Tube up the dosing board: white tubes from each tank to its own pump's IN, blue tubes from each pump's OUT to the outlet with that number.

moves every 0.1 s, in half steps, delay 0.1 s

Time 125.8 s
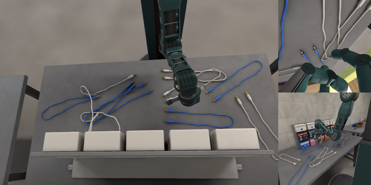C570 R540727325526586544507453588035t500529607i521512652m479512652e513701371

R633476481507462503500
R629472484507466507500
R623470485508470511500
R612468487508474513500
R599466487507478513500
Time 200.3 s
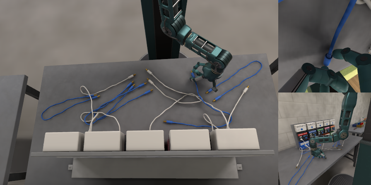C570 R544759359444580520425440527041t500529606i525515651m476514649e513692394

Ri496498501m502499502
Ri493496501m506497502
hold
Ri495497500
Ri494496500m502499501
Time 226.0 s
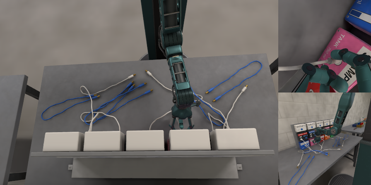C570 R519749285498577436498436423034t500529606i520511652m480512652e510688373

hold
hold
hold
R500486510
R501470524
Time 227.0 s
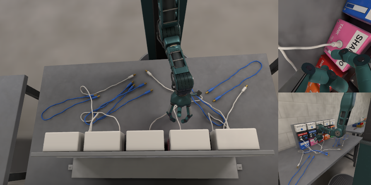C570 R514736301487576436479435427034t500529606i520511652m480512652e508692389

R459458593498568488500
R455468594500572488500
R456474590502574489500
R457482583502574491500
R460486577504574491500
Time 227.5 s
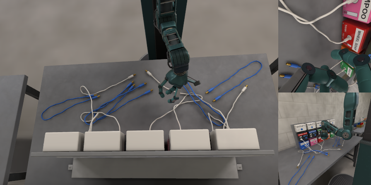C570 R504728322462578451438439451034t500529607i520511652m480512652e505693403

R459492573504574491500
R462494570505574493500
R464500570507574495500
R466502566507574497500
R465506564508574499500
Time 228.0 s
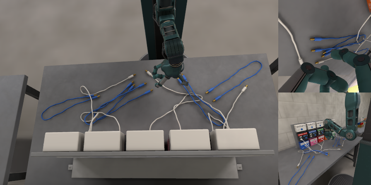C570 R492727344445583490416445503034t500529606i520511652m480512652e505692412

R468510559510574500500
R470518557511572502500
R472524554513572504500
R475532551513568506500
R478538543511560506500
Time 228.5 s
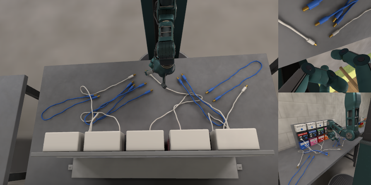C570 R485732360452581533434441547034t500529606i520511652m480512652e507692412

R482550534509548506500
R486556525507534505500
R494554513502518502500
R499544504500504500500
R502526500
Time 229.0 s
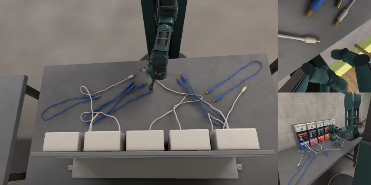C570 R482744366460577549450437560034t500529606i520511652m480512652e508692413

hold
hold
R500500500
R500504498
R506522491500494500500
R511540484500490502500
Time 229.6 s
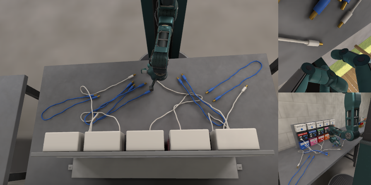C570 R482746366460578549450437559034t500529607i520511652m480512652e508692413

R512550486500492502500
R507550493500496500500
R502542498
R500532500
R500516500
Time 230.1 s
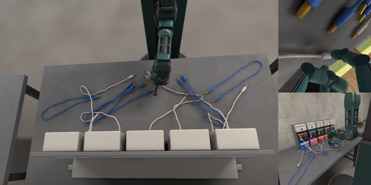C570 R484757363457577547447436556034t500529606i520511652m480512652e507692411

R500506500
hold
hold
Ri491495500m509495500
Ri482489494m518490495
Ri481489493m519489493
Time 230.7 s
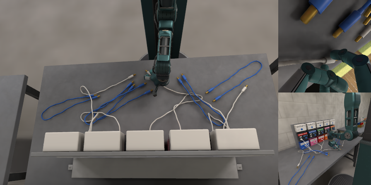C570 R484760363457577547447436556028t500529606i516509653m484509653e507692410

Ri480488489m518490491
Ri478487486m521488487
hold
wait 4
R502486500
R502468500
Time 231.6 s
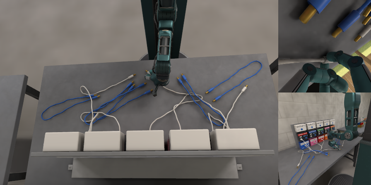C570 R484759363457577547447436556021t500529606i511507652m489507652e507692410

R500444500
R500430500
R500432500
R500446500
R498470500
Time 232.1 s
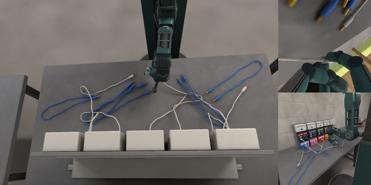C570 R484743363457577546447437557020t500529607i511507652m489507652e507692412

hold
R500500500
hold
R500500498500498500500
R492494491500484502500
R485488483500468502500
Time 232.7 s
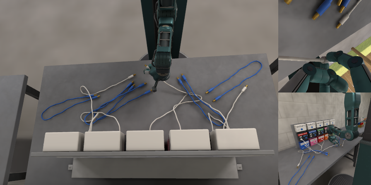C570 R484742363456577546447436556020t500529606i511507652m489507652e507692411

R478482472501452504500
R475480464501442504500
R472476458503434507500
R469474455504432509500
R468470451506430511500
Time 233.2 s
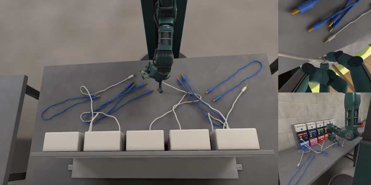C570 R478737355438575525431434529020t500529607i511507652m489507652e507692411

R468470451508432511500
R468470451510432512500
R466472451511436514500
R466472449513438516500
R468472447514440518500
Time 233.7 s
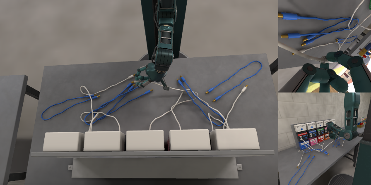C570 R469729340427566485437426477020t500529606i511507652m489506652e507692408

R470472447515440517500
R472472446517442517500
R471472442517444517500
R470474440520444519500
R470476436522444520500
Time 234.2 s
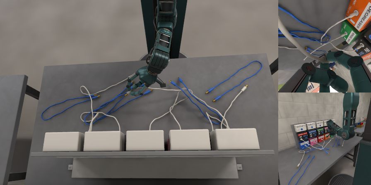C570 R461722325433560457470425442020t500529607i512507652m489506652e506693400

R471476432524444520500
R472480426526444520500
R472482418530444521500
R477492411530450519500
R481500410525458516500
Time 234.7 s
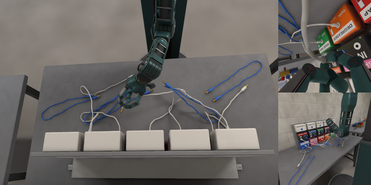C570 R455717308446561442513438423021t500529606i512507652m489506652e503692388

R489510421516470511500
R496516438509484506500
R502518457
R502514469
R503510483
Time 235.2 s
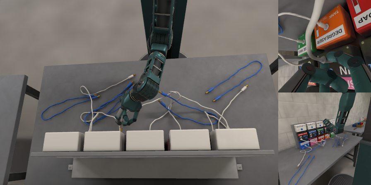C570 R452720289454565440535451420020t500529607i512507652m489506652e499688372

hold
hold
hold
R498500500498488498500
R495498497498478498500
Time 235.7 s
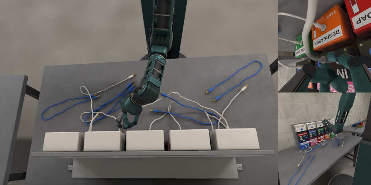C570 R453720287454565439535451420021t500529606i512507652m489506652e499688371

R496498499498482500500
R498498498
hold
hold
hold
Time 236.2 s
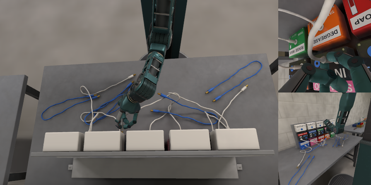C570 R452720286461564434543449425020t500529607i512507652m489506652e499688374

R501500496500500498500
R501500494
R500500492
R500500490
R500500490
